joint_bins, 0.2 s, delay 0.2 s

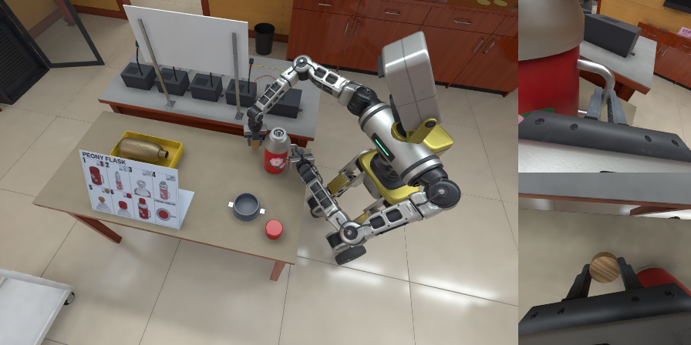R joints 95 68 -122 90 92 -63 128, 427 -421 65, 0 0 -100, -96 29 0, 47. L joints 51 -1 -91 85 -92 21 -40, 271 -278 110, -18 -92 -34, -98 19 0, 12. Torso joints 366. Base. Camera 724 345 1089, -21 -49 -85, -93 36 2

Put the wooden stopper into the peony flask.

129 129 129 129 128 126 128 78 128 128 128 128 128 128 128 0 128 128 128 128
